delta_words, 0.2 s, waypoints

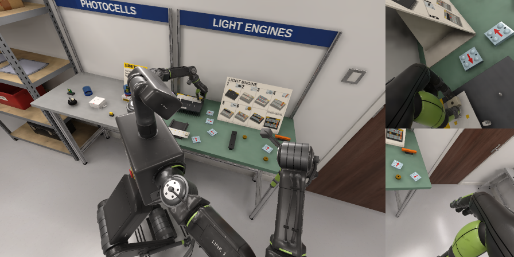R 336 523 317, 0 100 1, 88 0 47, 96, tips 15 -12 123, 21 106 124, 4 106 125, -13 107 122, -28 104 102. L 99 806 1132, -8 100 2, -97 -8 24, 4, tips 15 -33 124, 16 -59 125, 6 -45 63, -10 -43 56, -22 -42 51. Base. Camera 870, 4 70 71, 100 -5 0

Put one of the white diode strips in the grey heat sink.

R right 0 tipaway 0 L left 1 down 2 tipright 2 close 4t502485495i502513496m500500500r500500500l501500500 B500500500
